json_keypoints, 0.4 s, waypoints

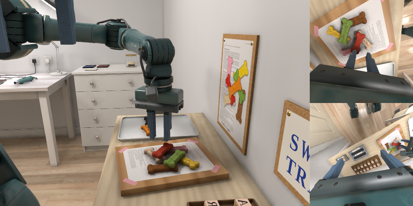R 402 -110 316, 0 0 -100, 0 100 0, 110. L 488 177 64, 1 1 -100, -98 20 0, 28. Base. Camera 599 -361 322, -21 93 -30, 98 22 -2
{"right": {"points": [402.4, -110.0, 436.1, 402.3, -174.9, 316.0, 402.5, -44.9, 316.1]}, "left": {"points": [487.5, 175.8, 184.3, 464.4, 181.8, 64.2, 511.9, 172.0, 64.4]}, "base": [0.0, 0.0, 0.000]}

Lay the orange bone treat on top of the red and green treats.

{"right": {"points": [402.1, -109.5, 436.2, 402.1, -174.4, 316.2, 402.3, -44.4, 316.2]}, "left": {"points": [448.8, 259.3, 184.3, 422.6, 252.9, 64.1, 475.8, 268.1, 64.4]}, "base": [0.5, 0.0, 0.000]}
